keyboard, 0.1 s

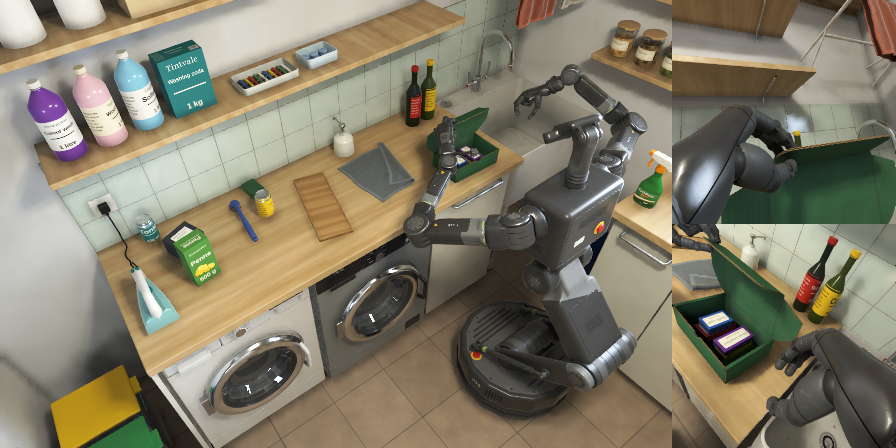R 695 1195 1741, -24 95 -21, -83 -9 55, 34, tips 14 22 125, 24 71 125, 6 71 125, -10 40 66, -22 39 60. L 381 1167 1653, 34 33 88, 29 86 -43, 7, tips 16 -38 123, 25 -59 126, 5 -62 127, -10 -43 56, -22 -42 51. Base. Camera 1401, -5 72 70, 100 8 0

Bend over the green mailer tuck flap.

R> a7 r1 w9 k2 e2 j2 L> a6 r8 s7 k3 l2 z25 thumb -1 5 1 index 0 -6 -1 middle 1 -2 -1 ring 0 1 3 little 0 1 2
